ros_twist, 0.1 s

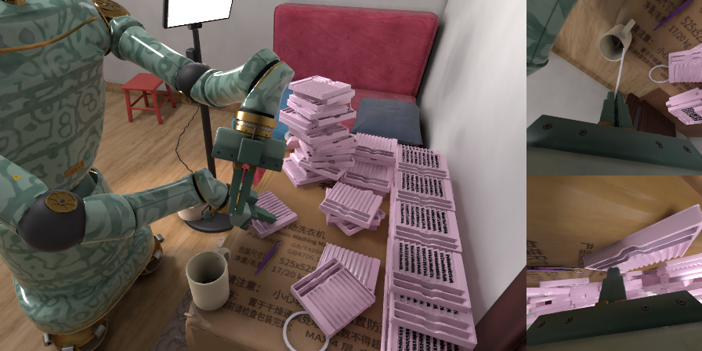R 669 99 29, 66 42 -63, -53 85 0, 0. L 674 -104 252, -5 -53 -85, 92 30 -24, 3. Camera 843 -445 606, -27 75 -61, 94 34 0

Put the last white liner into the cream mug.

right_twist: {linear: {x: 0.000, y: 0.000, z: 0.000}, angular: {x: 0.00, y: 0.00, z: 0.00}}
right_gripper: {position: 0.000}
left_twist: {linear: {x: -0.045, y: -0.083, z: -0.045}, angular: {x: 0.05, y: -0.16, z: -0.41}}
left_gripper: {position: 0.005}
